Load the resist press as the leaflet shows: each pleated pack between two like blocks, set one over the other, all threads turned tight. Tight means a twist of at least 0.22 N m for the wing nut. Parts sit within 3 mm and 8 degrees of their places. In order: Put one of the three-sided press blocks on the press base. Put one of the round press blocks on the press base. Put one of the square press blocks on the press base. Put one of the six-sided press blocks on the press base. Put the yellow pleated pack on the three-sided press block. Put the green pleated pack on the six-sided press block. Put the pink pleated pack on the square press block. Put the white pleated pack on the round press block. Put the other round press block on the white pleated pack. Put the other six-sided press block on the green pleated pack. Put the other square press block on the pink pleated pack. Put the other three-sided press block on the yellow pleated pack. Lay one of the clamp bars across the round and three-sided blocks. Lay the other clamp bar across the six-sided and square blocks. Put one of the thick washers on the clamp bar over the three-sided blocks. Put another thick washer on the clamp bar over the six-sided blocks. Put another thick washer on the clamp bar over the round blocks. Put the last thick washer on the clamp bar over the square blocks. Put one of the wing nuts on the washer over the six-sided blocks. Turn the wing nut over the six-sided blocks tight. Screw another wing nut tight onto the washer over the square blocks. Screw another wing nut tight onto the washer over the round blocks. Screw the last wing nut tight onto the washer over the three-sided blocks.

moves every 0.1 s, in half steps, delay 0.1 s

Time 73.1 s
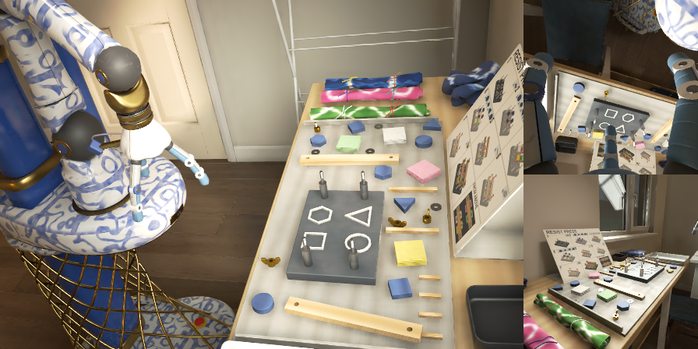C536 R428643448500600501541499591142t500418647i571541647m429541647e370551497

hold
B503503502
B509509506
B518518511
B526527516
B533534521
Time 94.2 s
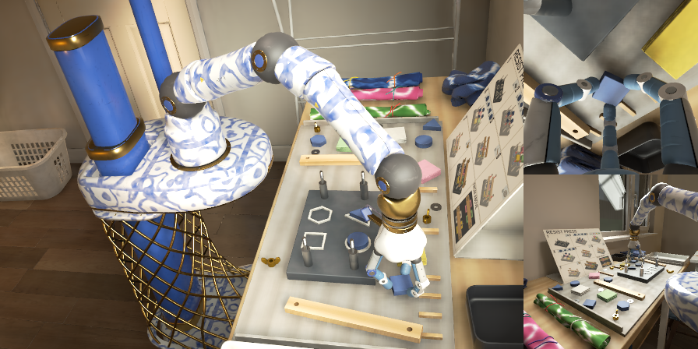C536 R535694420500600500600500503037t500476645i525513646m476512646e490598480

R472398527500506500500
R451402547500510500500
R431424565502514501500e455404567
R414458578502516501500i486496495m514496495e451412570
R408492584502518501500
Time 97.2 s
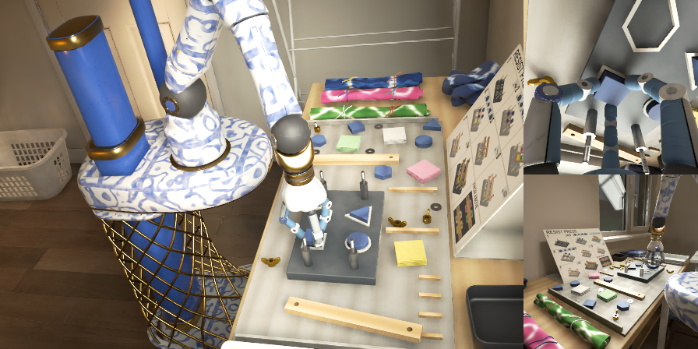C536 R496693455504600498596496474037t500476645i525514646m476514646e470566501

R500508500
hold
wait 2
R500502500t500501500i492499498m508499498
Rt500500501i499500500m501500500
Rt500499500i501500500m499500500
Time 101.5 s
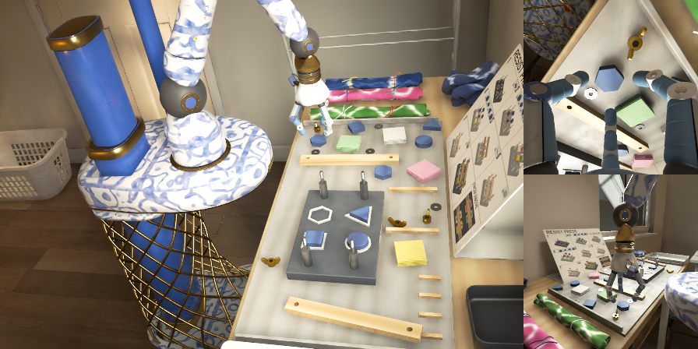C536 R505692558500600500600500502063t500461647i534520646m466520647e465560543

R500500500
hold
R500502500t500503500i498499500m502499500
R500510500t500506500i496498500m504498500
R500518500i496498500
R500524500t500506500i496498500m504498500
R500528500t500506500i496498500m504498500
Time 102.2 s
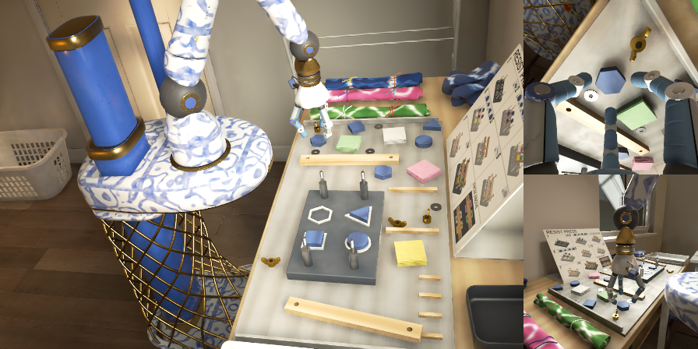C536 R506695558500600500600500502054t500466647i531518646m469518647e468562545

R500524500t500506500i496498500m504498500
R500516500500500500500t500506500i496498500m504498500
R500508500t500506500i496497500m504497500
Rt500506500i496497500m504497500
Rt500506500i496497500m504497500
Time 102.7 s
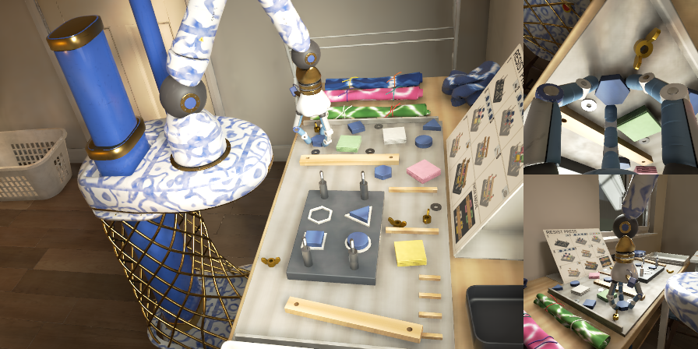C536 R506699558500600500600500502039t500475647i525515646m474515647e471564546

Rt500503499i498499499m503499499
Rt500506497i493496497m508496497
Rt500510495i487492494m513492494
Rt500511495i486491494m514491494
hold
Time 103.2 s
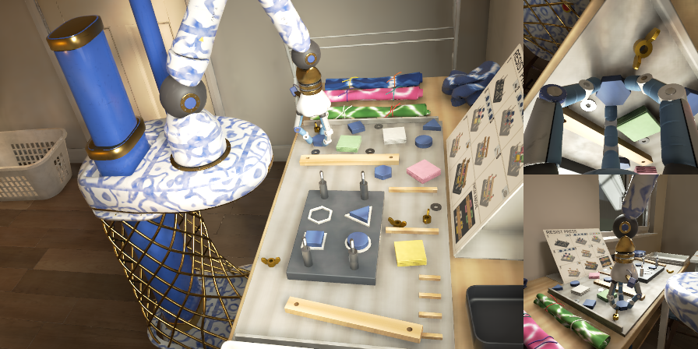C536 R506699558500600500600500502036t500478646i524514646m476514646e471564546

R500494500i487492495
R499488498
R498472486500502500500
R497456468500504500500
R496444441500508500500
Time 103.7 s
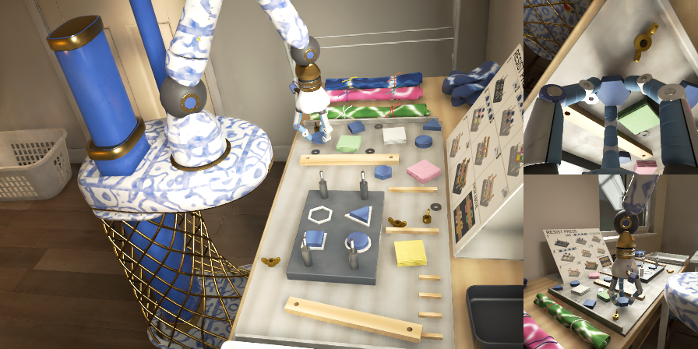C536 R505694555500600500600500500036t500478646i523514646m476514646e466561542

R495436416500512500500
R494436398498516501500
R492440390499516502500
R493446388499516502500
R493452386498516501500
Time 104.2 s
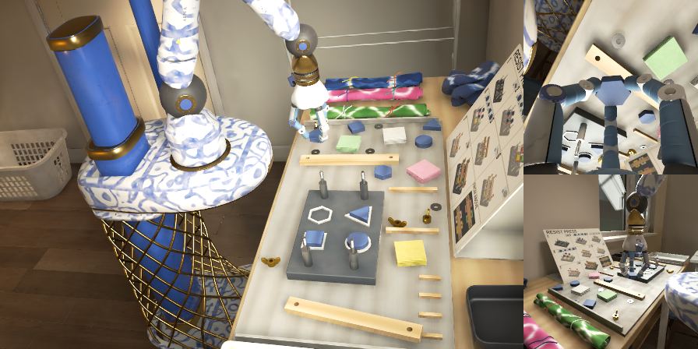C536 R504677528500600501599500487036t500478646i523514646m476514646e450554529

R491460382498518501500
R492466377498518501500
R494478375498518501500
R492492376498518501500
R490516378497518503500
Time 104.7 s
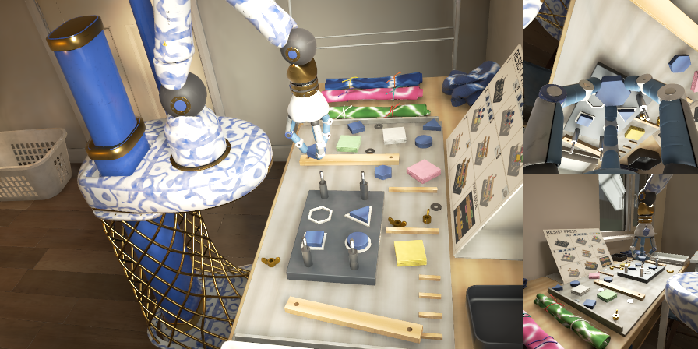C536 R502670496501600501596500471036t500478646i523514646m476514646e448553523

R493542386496516501500
R496570412498512501500
R498586442498508501500
R500578469
R499558488
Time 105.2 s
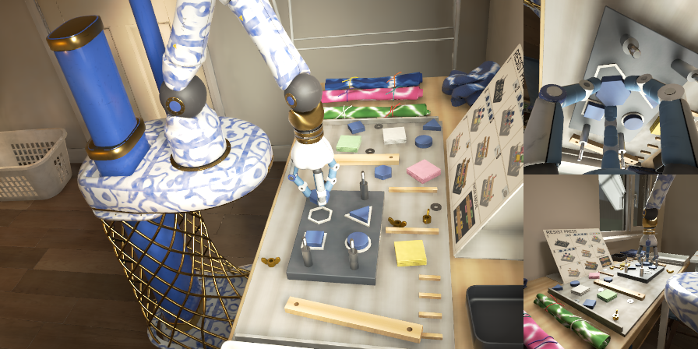C536 R501687476500600501593501462036t500478646i523514646m476514646e467561513

R499532498
hold
hold
hold
R496504499499496498500
R492510500498490499500m514493495
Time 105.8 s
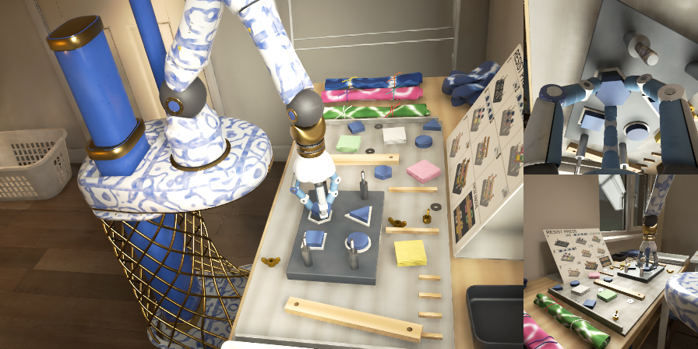C536 R501691476500600500593500463036t500478646i523514646m476514646e469562511

R494510500498492499500
R498506501
R498506501
R498506501
hold
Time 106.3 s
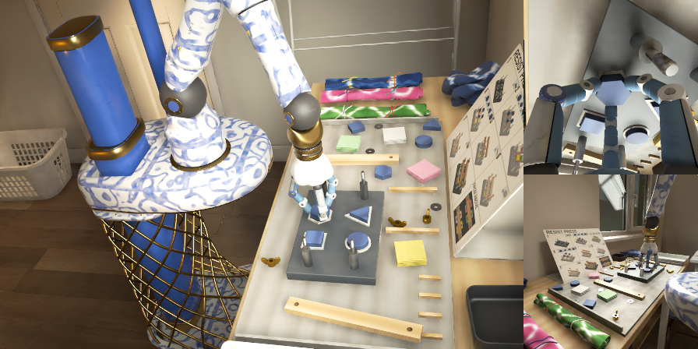C536 R500693476501600499594499467036t500478646i524514646m476514646e470563510

hold
hold
R502500499t500505498i493496498m507496498
R502502499t500501500i499500500m501500500
R500502500t500499500i501500500m499500500
Rt500499500i502501500m499501500
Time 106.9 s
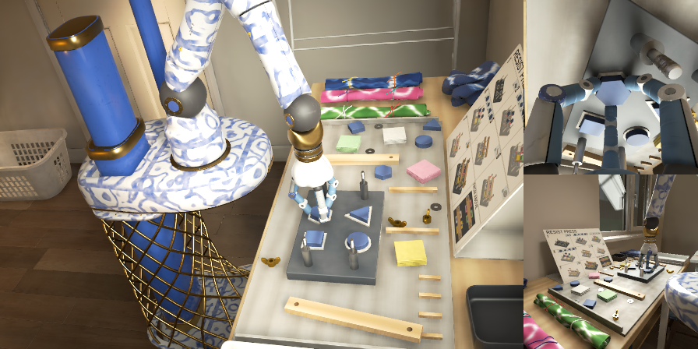C536 R500694476501600499594499467038t500476647i524515646m475515647e470563510

Rt500498500i502501500m499501500
Rt500497500i502501500m498501500
R500496500t500488500i507504500m493504500
R501492498t500484500i512506500m488506500
R510480491500498500500t500481500i515508500m485508500
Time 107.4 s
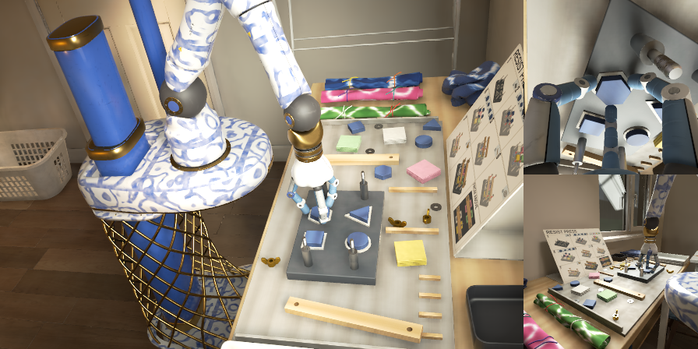C536 R500693476501600499594499467056t500465647i531519647m468519647e470563510

R524468481500496500500t500486500i512506500
R549464461500492500500i506503500m494503500e515508500
R573468442501488502500
R589478431501486502500
R595486425500484500500
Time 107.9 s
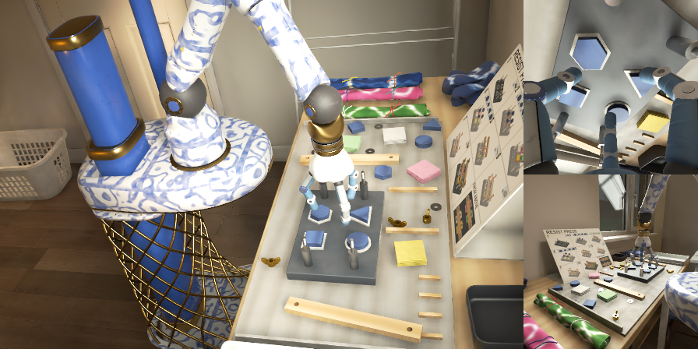C536 R515685464500600500597500475080t500452647i542524647m458524647e475567508

R599494422500484500500
R599502422500484500500
R592512428499486498500
R580520438499488498500
R556528455499490498500
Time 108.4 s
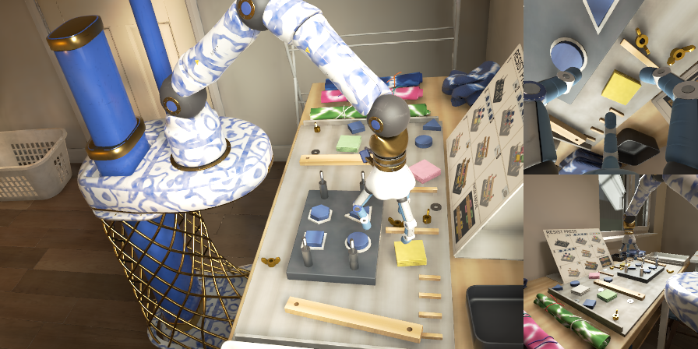C536 R540687445499600501599501488081t500451647i542524647m458524647e490585495

R532530474
R514518490
hold
hold
hold
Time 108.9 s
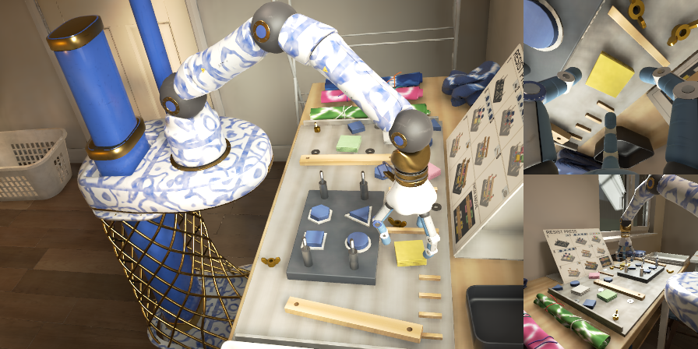C536 R545691441500600500600500491081t500451647i542524647m458524647e493591492

R501514502500498500500
R501528502500496500500
R500534500
R500530500
R501522502
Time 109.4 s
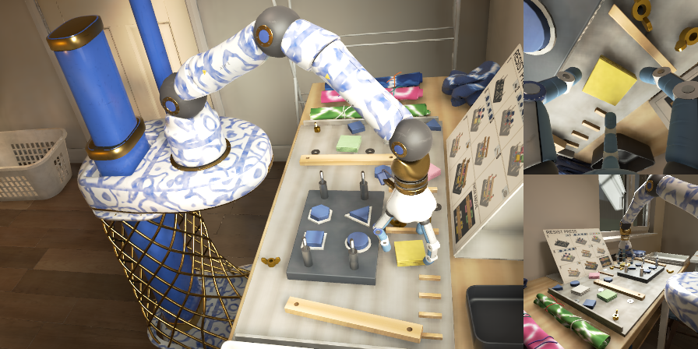C536 R545697442500600500600500492081t500451647i542524647m458524647e494594490

R501516502
R500510500
hold
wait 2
Rt500506500i495497500m505498500
Rt500511500i490495500m510495500
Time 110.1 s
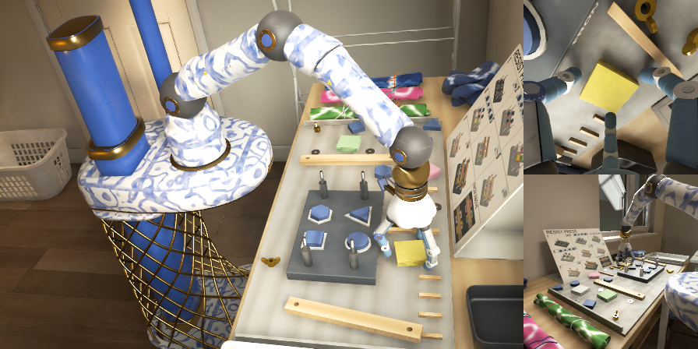C536 R545699442500600500600500492080t500452647i542524647m458524647e495595490

Rt500512500i489494500m511494500
Rt500502499i498499499m502499499
Rt500504498i494497498m506497498
Rt500507498i490494497m510494497
R500498500t500509498i488494497m512493497
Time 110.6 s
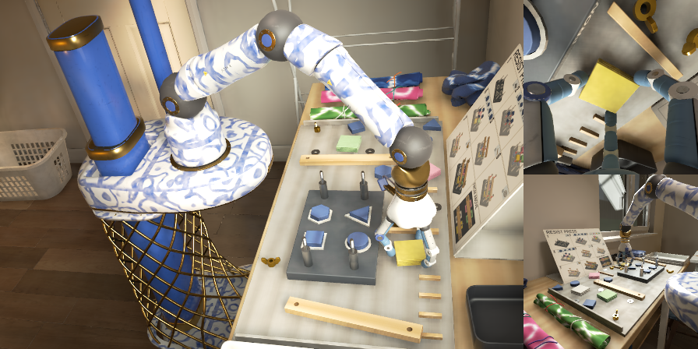C536 R545699442500600500600500492064t500461646i535520646m465520646e495595490

R500492500i489494498
R497480505
R491468513500502500500
R479456529500506500500
R464450550500510500500
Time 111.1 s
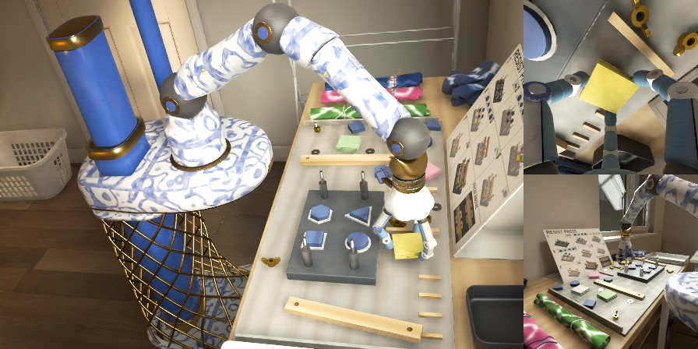C536 R543693445500600500600500490063t500461646i535519646m465520646e492589493

R451452568500512500500
R442458581500514500500e460426565
R440474583501514502500
R443492578501514502500
R456508558502510501500
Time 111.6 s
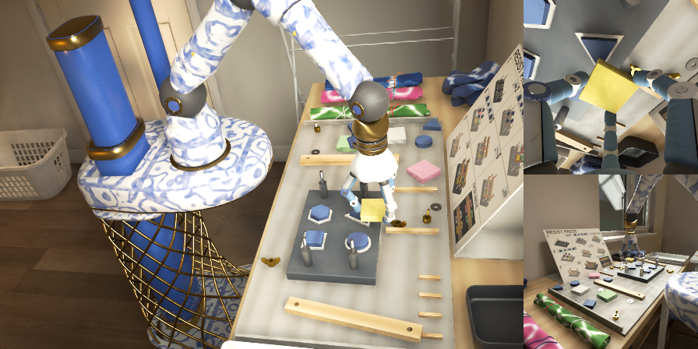C536 R528685465501600499598499478063t500461646i534519646m465520646e481571509

R475520536502506501500
R490522517
hold
R498502501
hold
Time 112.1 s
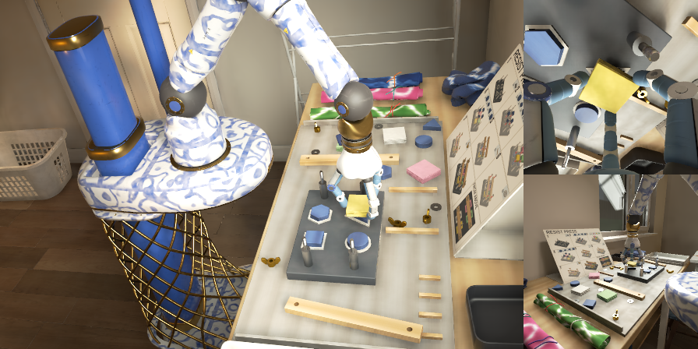C536 R524688470500600500597500475063t500461646i534519646m465520646e481570510

hold
Rm512495498
hold
R500502500
R502508499
R502512499498500501500
R499510498i488495497
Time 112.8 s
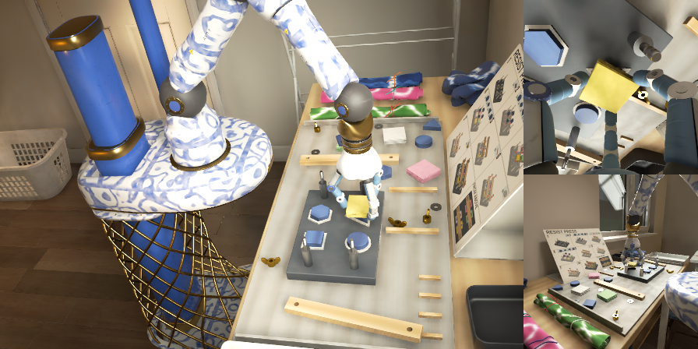C536 R525689470500600500597500475063t500461646i535519646m466520647e482571510

R500506500
R500502500
hold
hold
R500500500t500503500i494498499m506497499
R500502500t500499500i500499500m501500500
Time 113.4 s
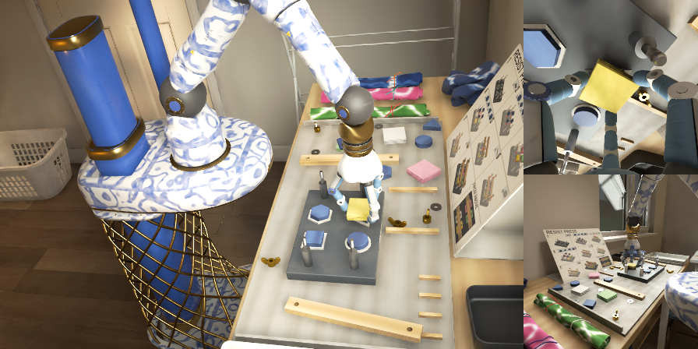C536 R525691470500600499597500475063t500461646i535520646m465520647e482571510

Ri501500500m499501500
Rt500499500i501501500m499501500
Rt500498500i502501500m498501500
Rt500497500i502502500m498502500
R500498500t500493500i506504500m494503500
R500490500i505503500m495503500
R500474500
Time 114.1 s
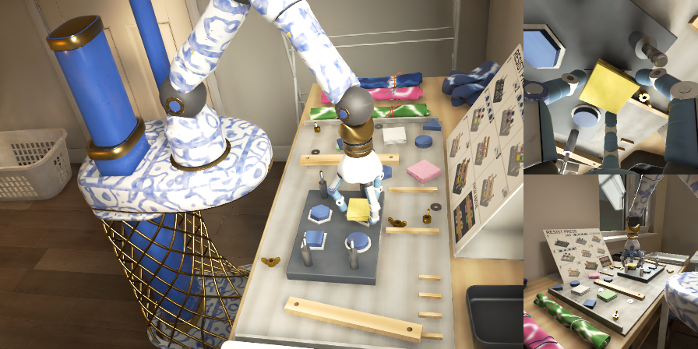C536 R525690470500600499597500475075t500455646i540522646m460523647e482571510

R501456502t500498500
R500436515500494500500
R500424535500488500500
R501442570501476502500
R502470601501466502500
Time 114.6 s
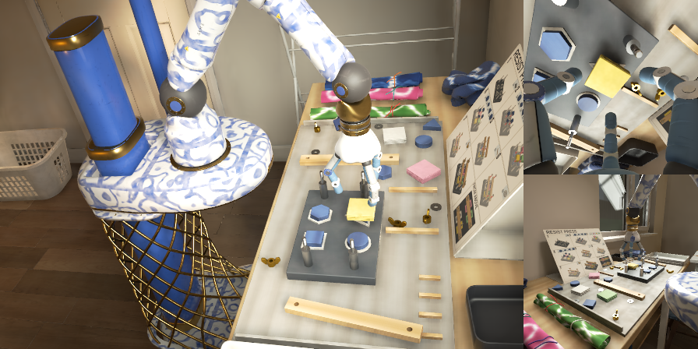C536 R525676475500600499598499482080t500452646i542524646m458524647e472563516

R504492615501460502500
R502504618502460499500
R502512618502460499500
R502516618502460501500
R504520617501460502500
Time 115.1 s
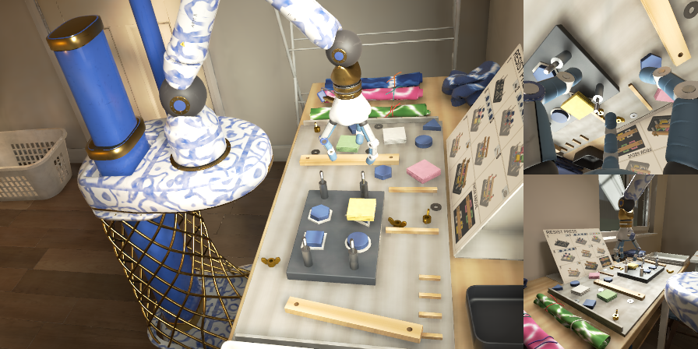C536 R525675506500600499598500519080t500452646i542524646m458524647e466559526

R504526615502460499500
R501530614502460499500
R501534612502462499500
R502538603502466499500
R502540589502470499500
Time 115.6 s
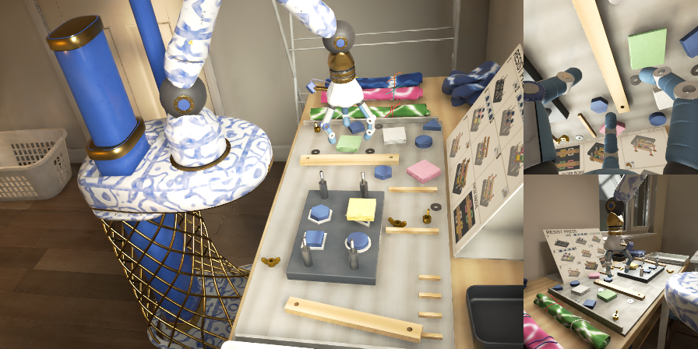C536 R525683537500600499585500553080t500452646i542524646m458524647e470562535

R502536560502478499500
R501530533502488499500
R499518513
R499506504
R500500500500500500500
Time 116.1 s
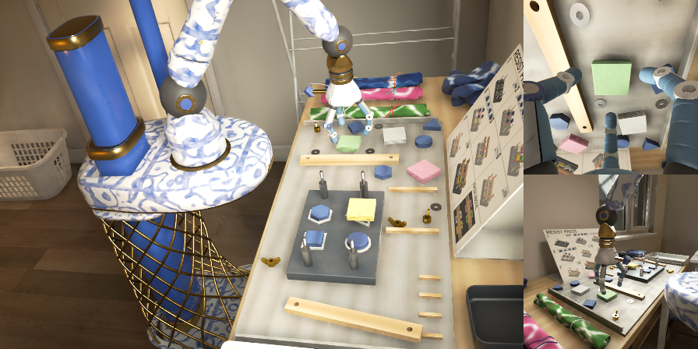C536 R525691549500600500577500564080t500452646i542524646m458524647e475565539

hold
R500500500
R498512501
R499526502500498500500
R499530502e520514511
R500528500e518514512
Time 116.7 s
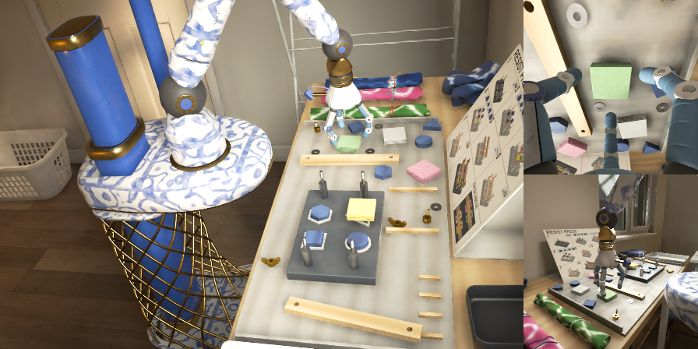C536 R525695549500600500576500565080t500452646i542524646m458524647e478567540

R500524500
R499518498
R499508498
R500502500
R500500500
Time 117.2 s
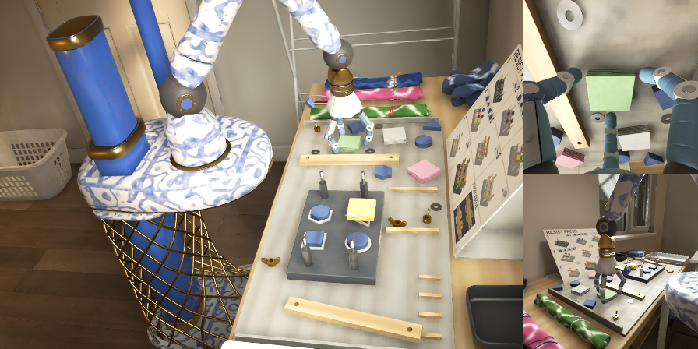C536 R525699549500600500576500565080t500452646i542524646m458524647e481569541

hold
Rt500503501i497499501m502499500
Rt500508501i492496501m507496500
Rt500512500i489494500m510494500
Rt500511500i490494500m510494500
Rt500501500i500500499m504497500
Rt500503499i497497499m502499499
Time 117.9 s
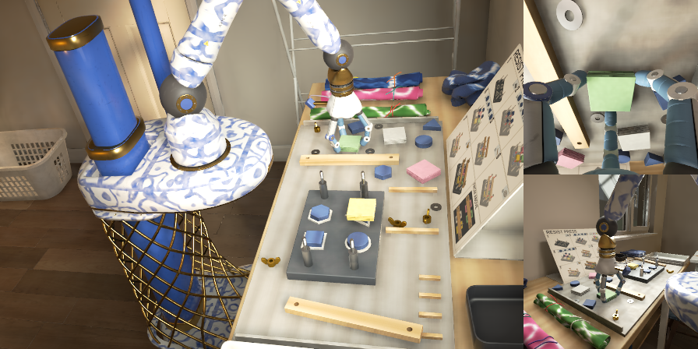C536 R525699549500600500576500565064t500460647i535521647m466520647e481569541

Rt500507498i492494498m506496498
Rt500511497i487492497m510494497
Rt500511497i487491496m511493497
R500494500m511494497
R499488498i488491497
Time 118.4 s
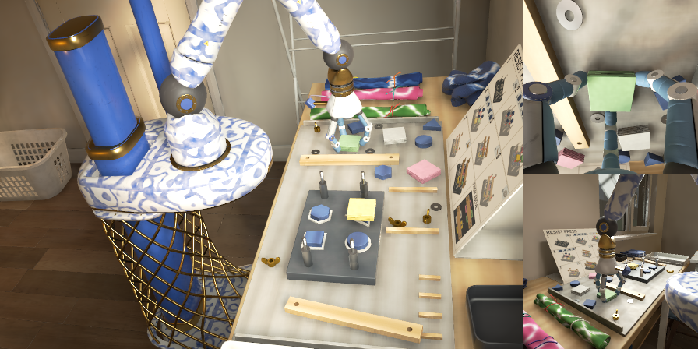C536 R525699549500600500576500565062t500461647i534521646m467519646e480569541

R495474489
R490458474
R481442449500498500500
R475432428
R469432411501496502500
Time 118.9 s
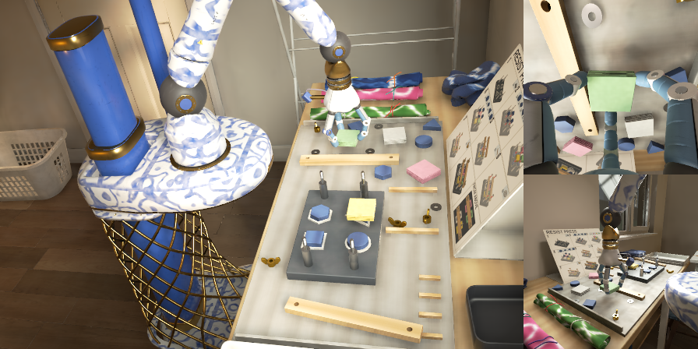C536 R522689541501600500576500566062t500461646i534521647m467519646e470561534

R466436404
R465440400498496501500
R464446396498496501500
R462454394499496502500
R463462390
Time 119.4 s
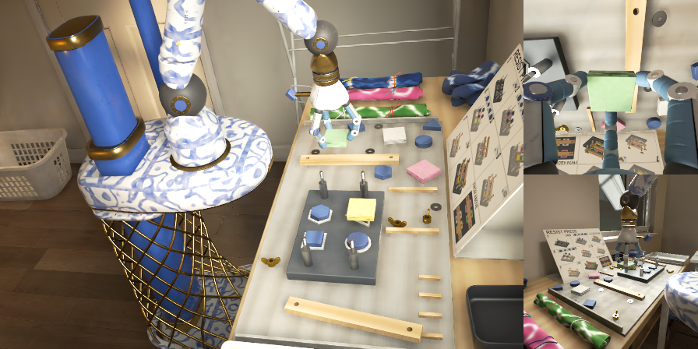C536 R513673515501600500573499568062t500461646i534521647m467519646e453554524

R462474388499496502500
R462486388
R463512392498496501500i488490497
R465540400498496501500
R474568422
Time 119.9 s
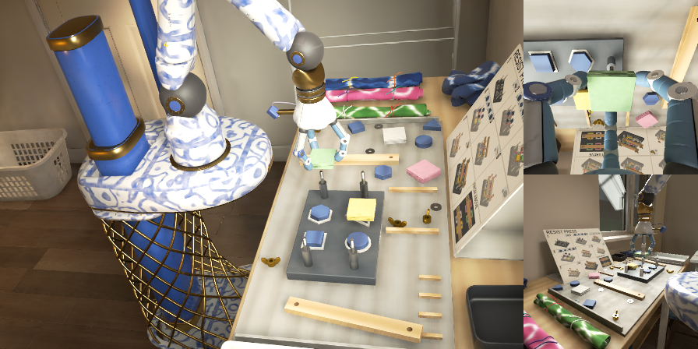C536 R503670485501600501571499571062t500461646i535521647m467519646e453555517

R484584451498498501500
R491576476
R495554491
R499528498
R500510500
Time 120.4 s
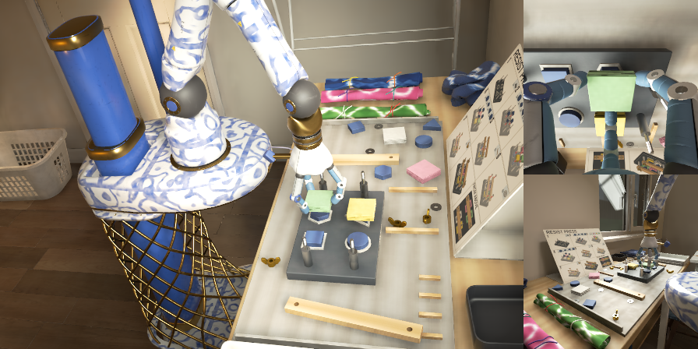C536 R500688476500600500570500571062t500461646i535521647m467519646e464560509

hold
hold
hold
R499504498
R499510498500498500500
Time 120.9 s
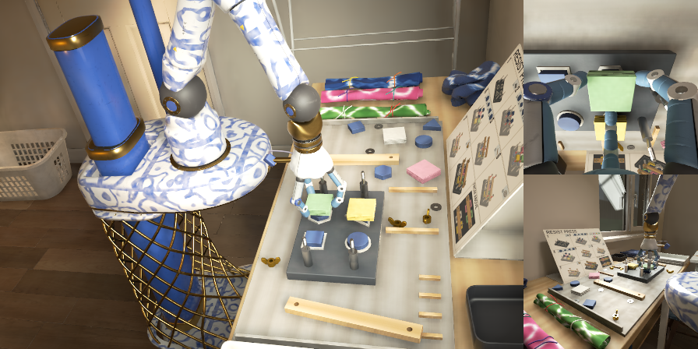C536 R500688476500600500570500571062t500461646i535521647m467519646e464560509

R499512498
R499508498
R500504500
hold
hold
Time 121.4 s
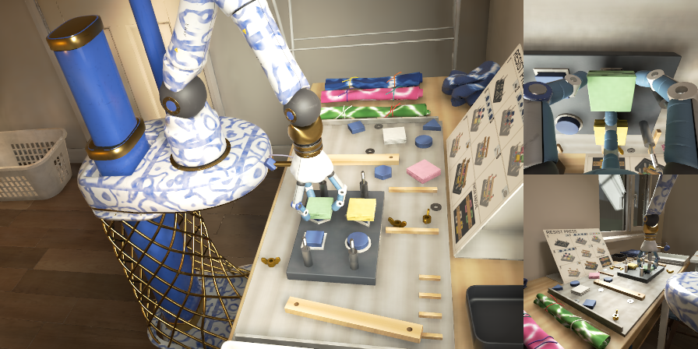C536 R500690476500600500569500572062t500461647i535521647m467519646e466561508

hold
Rt500505499i494495499m505497499
R500502500t500501500i499500500m501500500
Rt500499500i501500500m499500500
Rt500499500i501501500m498501500
Rt500498500i502501500m498501500
Rt500497500i502501500m498501500
R500496500t500492500i506503500m493504500
R500490500t500494500i505502500
R500474500t500496500
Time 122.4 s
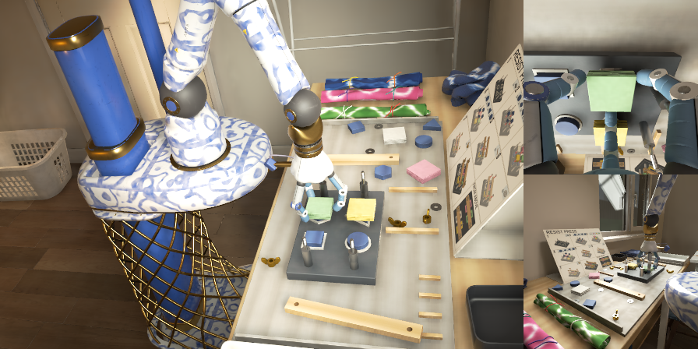C536 R500690476500600500569500572075t500454647i540524647m462522646e465561508

R502456501500502500500i501500500
R514432506500510500500
R531416514500518500500
R555420526500532500500
R579434536500546500500
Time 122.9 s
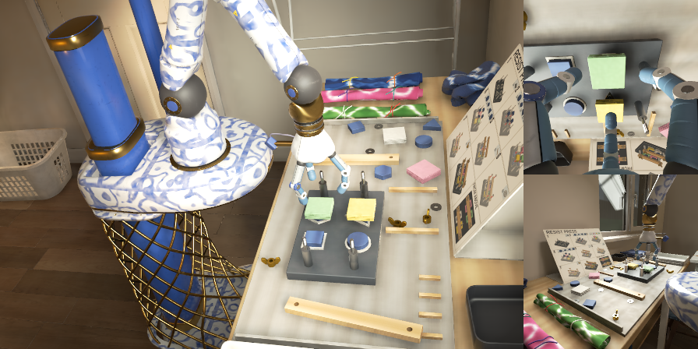C536 R505674478501600500576500565080t500452647i542524647m459524646e457556516

R598462545500556500500e539512526
R603488550502562499500
R605508549502562499500
R605520547501562498500
R603534548499560498500
